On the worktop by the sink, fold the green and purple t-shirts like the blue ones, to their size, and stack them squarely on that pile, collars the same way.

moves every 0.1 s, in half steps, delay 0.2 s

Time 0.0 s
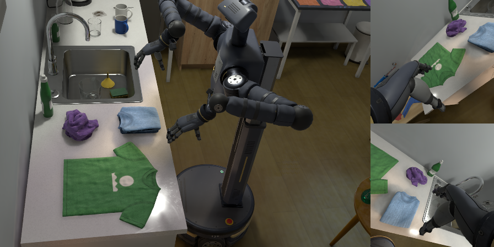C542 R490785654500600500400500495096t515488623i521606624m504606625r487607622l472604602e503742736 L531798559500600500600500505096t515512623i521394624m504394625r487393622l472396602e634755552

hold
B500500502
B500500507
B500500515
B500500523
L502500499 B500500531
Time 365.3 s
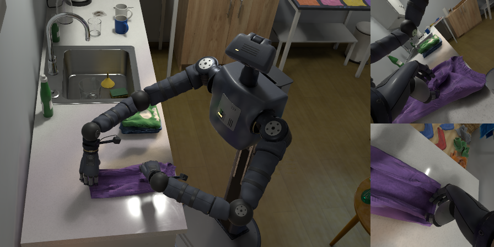C542 R444853547499596529504529404034t515523624i521571625m504572625r488572621l472573609e482808622 L503849548492595529525530408036t515478624i521428625m504428625r487427621l472425609e583815484

R505498488488500499500t500501500r500497500l500498500 L506496486490500498500t500499500i500499500r500502500l500502500
R505494496488500499500i500499500m500499500r500499500l500499500 L506492495488500497500i500501500m500501500r500501500l500501500
R506488499487500500500t500503500i500497500m500497500r500497500l500498500 L505486502488500497500t500497500i500503500m500504500r500503500l500503500
R510484502487500500500t501506499m500498500r500496500l500496500 L506480508487500495500t500496499i500501500m500501500r500504500l501504500
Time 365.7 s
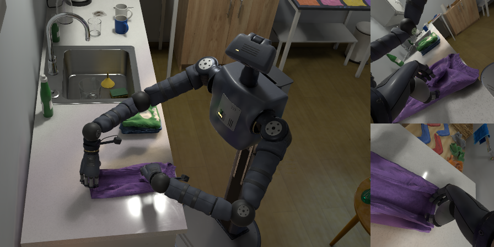C542 R445853543500598522504522402034t515523624i521571625m504572625r488571621l472573609e483810623 L504849544493597524525525406036t515478624i521427625m504428625r487427621l472425609e584812482

R511478504487500500500t500503500i500497500m500497500r500497500 L507476514487500495500t500490498i500504499m500502499r500505500l501505500
R512474503488500499500t500503500m500499500r500495500l501495500 L506474517488500497500t500497500i500504500m500504500
R512476505490500498500t500509498i500495499m500497499 L506476517488500497500t500499501r500503500l500503500
R510480502493500499500t500501500i500499500m500499500r500499500l500499500 L503480516490500498500t500501501i500502501m500504501
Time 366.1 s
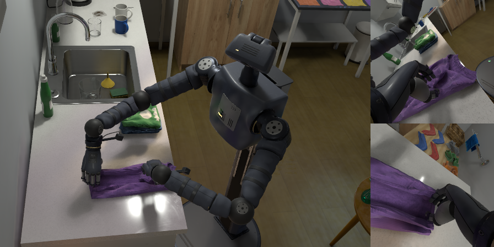C542 R446850543500599512504512401027t515527624i521568625m504569625r488567621l472569609e483813628 L506845545496599514526515404028t515473624i521430625m504430625r487432621l473430609e582808481

R505486502496500500500t500507498i500496499m500497499 L503486514495500498500i500499500m499500500
R503492501497500499500t500497501i500500501m500498500 L502492508497500499500t500491498i500504499m500502499
Rt500503500i500498500m500499500 Lt500497499i500502499
R502500499t500496502i500501501m500499501 Lt501491497i500506499m500504499
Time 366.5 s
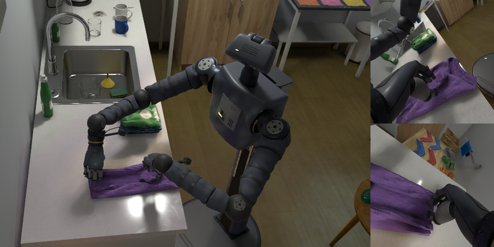C542 R448845543500600506504506400019t515532623i521565625m504567625r488565621l472567609e483814631 L507841548498600507526507404023t515472624i521433625m504434626r487435621l473433609e578805481

Rt500497501 Lt501486495i500508498m500505499
Rt500498500i500499500m500498500r500498500l500498500 Lt499503502i500499501m500501501r500502500l500502500
R503502501498500501500m500498500 L500500504499500498500t499506502i500497501
R505504502t500504500i500495500m500496500r500496500l500496500 L500502509497500499500t500501501i500500501m500501500r500505500l500505500
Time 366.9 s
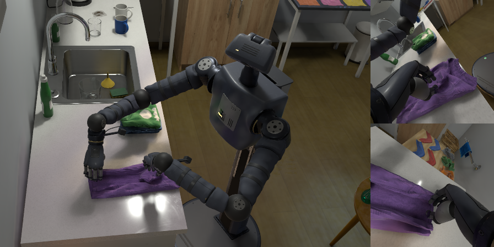C542 R448845543500600506504506400019t515531624i521565626m504565625r488565621l472567609e483814631 L507841548498600507526507404012t516464622i521438624m504437624r487435621l473433609e578804482

R505506502496502500500t500503500i500498500m500499500r500496500 L499504512495500498500t500501501i500503501m500503500
R508506503496502500500t501509498i500495498m500498499r500495500l500495500 L501504515495500498500t500500501m500505500r500505500l500505500
R511508504496500500500t500504500i500495500m500495500r500495500l501495500 L502508517495500498500t500500501i500504500r500504500l500504500e487492504
R512512503494500501500m500496500r500495500l501494500 L502510519495500498500t500498501i500506500m500505500r500505500l500505500
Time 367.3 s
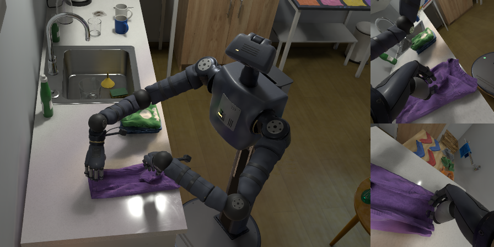C542 R449846543500600504504504400014t515532624i521561626m504562625r488561621l472563609e483815632 L507841550499600505526505404009t515463623i521439625m504439625r487439621l472437609e577804482

R512514501t499500501m500496500r500495500l500494500e503508516 L502512517495500498500t500497500i500506500m500505500r500505500l500505500
R510514502t499503501i500494500m500495500r500495500l500494500 L501512515t500496500i500505500m500505500r500505500l500505500
R510514502t500504500r500496500 L502514513t500495500i500505500m500504500r500504500l500504500
R510518502t500505500i500495499m500495500r500497500 L503516510m500503500
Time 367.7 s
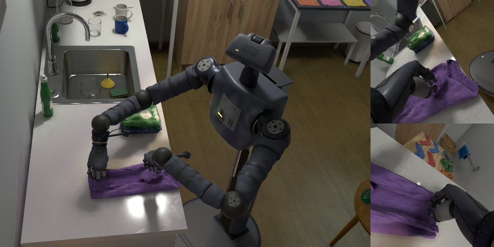C542 R452848544500600500503500400006t515537624i521557626m504557625r487555622l472556610e484818636 L507843553500600501526501403003t515463624i521445626m504445625r487445622l472443609e574803484

R509518500t500504499i500497499m500499500 L502516508t500497500m500501500
R507518501t501510497i500493498m500498499 L502518508t500493498i499505498m500503499
R507516501t502518493i499489496m501496498 L502518508t501487496i499508497m500504499
R505514502t501510497i499493498m500498499 L503516505t501487495i499508497
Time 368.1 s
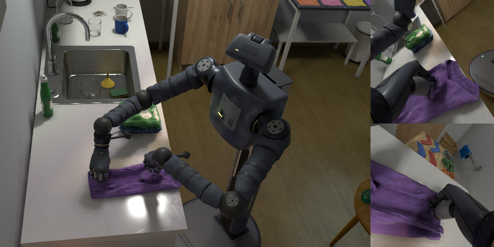C542 R453851544500600500503500400000t515540625i521552626m504552625r487551622l472553610e485819637 L507846555501600500526500403000t515460625i521448626m504449625r487449622l472447609e573805485

R503510501498500501500t501502499i499497499m500500501 L501512502t503479490i499514494m501506497r500504500l500504500
R503508501m500500501 L502508499t503479490i499515494
Rt501503499m500499500 L500504500
Ri500498499
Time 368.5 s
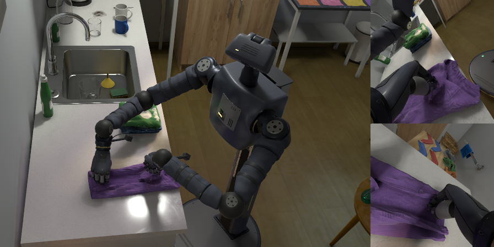C542 R455855544500600500503500400000t514543624i521552626m504551625r487551622l473552610e486821638 L508850557500600500526500403000t515456624i521449626m504451625r487450622l472448609e574806485

Ri501499499 Lm500506497
Li494510496
R500500500t501505499
Rt501504499i500501500 L502502499i496511495
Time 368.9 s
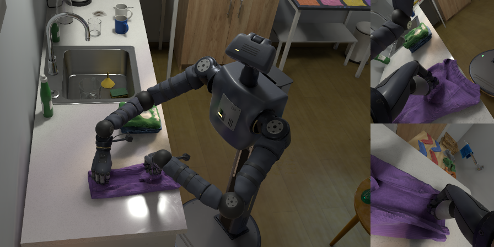C542 R455855544500600499503499400000t514541624i521549625m504551625r487551622l473552610e486821638 L508850557500600500526500403000t515453622i525453625m505451625r487453622l472451609e574807485

R500502500t501503499
hold
hold
Rt501504499
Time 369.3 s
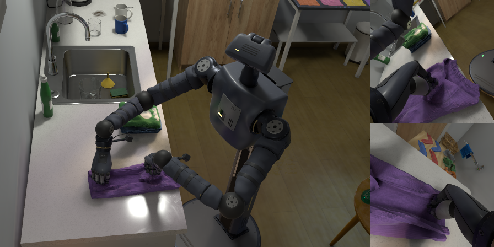C542 R455856544500600499503500400000t514540625i521549625m504551625r487551622l473552610e486821638 L508851557500600500526500403000t513453622i522454624m504450626r487453622l472451609e574807485

R500502500 L501502502
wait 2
L500500500
hold
R500502500 L500502500
R501502502
R503502505t501509497i500497499m500498499r500496500l500496500 L500502504
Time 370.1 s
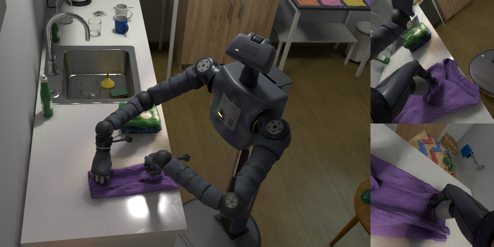C542 R455856544500600499503499400000t514540625i521549625m504551625r487551622l473552610e486821638 L508851557500600500526500403000t513453622i522454624m504450626r487453622l472451609e574807485

R503500510t502517493i499492497m500496498 L503500510
R502500519t503524489i499488494m501495497 L503500516
R503502525t504523490i498488495 L506500522
R506504530i497489495 L507502528
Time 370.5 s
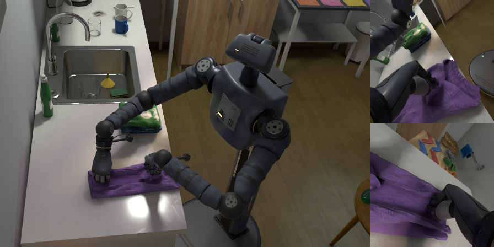C542 R455856546499600499503499400000t513543624i522548625m504550625r487547622l472549610e487822639 L508852558500600500526500403000t513453622i522454624m504450626r487453622l472451609e574807486

R508502534i496492496 L506502530
R508502534t504517493i497491496m500493497 L507502532
R506504535 L509502531
R506502535 L509504531
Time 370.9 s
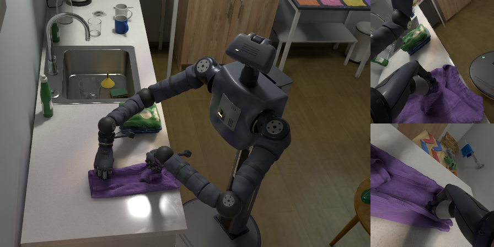C542 R456857551499600499503499400000t513548622i524545624m505552625r487547622l472548610e487823645 L509852563500600500526500403000t513453622i522454624m504450626r487453622l472451609e572808488

R507502537 L507504532
R507504537 L507502532
R507504537 L507500532
R507504537 L507502532t503492497i498504498m500504497r500498500l500499500
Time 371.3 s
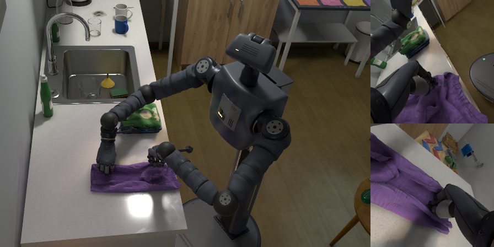C542 R458857560499600499503499400000t513548622i523546624m504552625r487547622l472548610e488823653 L511853571500600500526500403000t513453622i522454624m504450626r487453622l472451609e569810490

R507504537 L507502532i498503498r500496500l500496500
R506504535 L507502532t504486494i498508497m500506497r500501500l500498500
R506504535 L507504532t505482492i498510495m501508496l500501500
R505504533 L507504528
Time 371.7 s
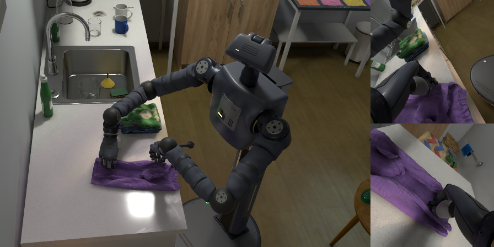C542 R459857568499600499503499400000t513548622i523546624m504552625r487547622l472548610e490823661 L512853578500600500526500403000t512454622i521453624m503449625r487450621l472449609e567811493

R504504527 L505502524m501508496
R503504521 L503502516i500511495m501508496
R503504514 L503502512t506488495i501506497m502506497r500496500l501497500
Lt504498499i501501500m501503499
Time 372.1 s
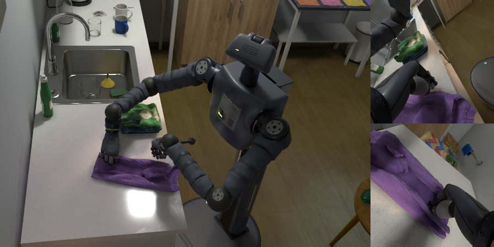C542 R460857574499600499503499400000t513548622i523546624m504552625r487547622l472548610e491822668 L514854584500600500526500403000t511452622i519453624m503449626r487453622l472451609e564812496

R501504502 Lt502504501i501497501m500501500l500497500
hold
Lt501504500m500501499
Li501497501
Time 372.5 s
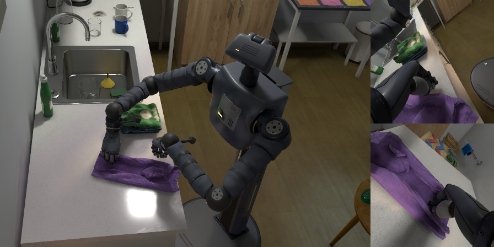C542 R461857575499600499503499400000t513548622i523546624m504552625r487547622l472548610e492822669 L514854585500600500526500403000t512454622i522452625m503448626r487450622l473447609e564812497

Lt501501500i501497501
L499498498
L498492496t501501500i501497501
L496484493
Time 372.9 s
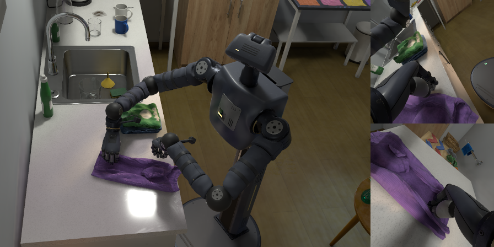C542 R461857575499600499503499400000t513548622i523546624m504552625r487547622l472548610e492822669 L514854584500600500526500403000t512455621i522452625m503449626r487449622l472447609e564812497

L495478489
L492476484498500501500
L489478478
L487484473i501497501
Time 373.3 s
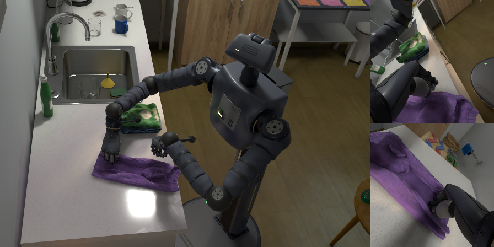C542 R461857575499600499503499400000t513548622i523546624m504552625r487547622l472548610e492822669 L513850583500600500526500403000t512455621i523452625m503449626r487449622l472447609e564811496

L485490465t500502500
L483494461
L483498460
L483500460
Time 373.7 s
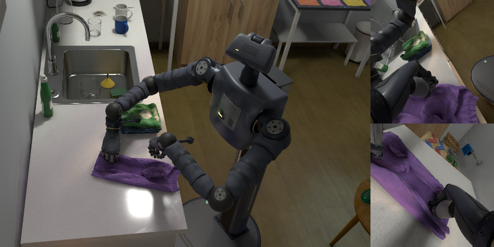C542 R461857575499600499503499400000t513548622i523546624m504552625r487547622l472548610e492822669 L510847576500600499526499403000t513456621i523450626m503449625r487449622l472447609e565808493

L484500459
L486500462t499500501
L489506468i500501500
L490514474
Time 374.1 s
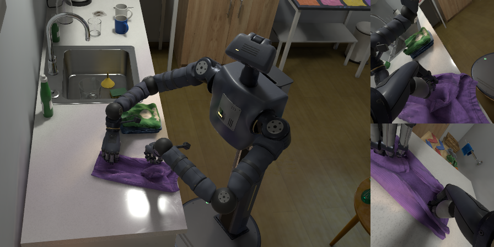C542 R461857575499600499503499400000t513548622i523546624m504552625r487547622l472548610e492822669 L507847569500600500526500403000t513457621i524449626m503449625r487449622l472447609e567807490

L493522481t499500500i499501500
L495524485
L497522490t499500500m501501500
L499516494i500501500
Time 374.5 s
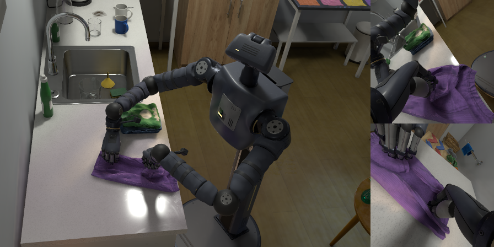C542 R461857575499600499503499400000t513548622i523546624m504552625r487547622l472548610e492822669 L505850562500600500526500403000t512456622i523449626m503449626r487449622l472447609e569808489

L501508497t500497500i499503499m501503499r500504500l500504500
Lt502489497i499508497m501505498
L500500500t503481493i498513495m501508497
Lt503481492i497512495m501508496
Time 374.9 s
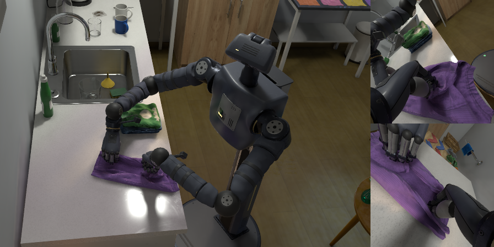C542 R461857575499600499503499400000t513548622i523546624m504552625r487547622l472548610e492822669 L505853561500600500526500403000t513456622i523450626m504449626r487451622l472449609e570809489

hold
Lt503485493i496506497
L500502500i497507496
L500504500
L500506500t504484493
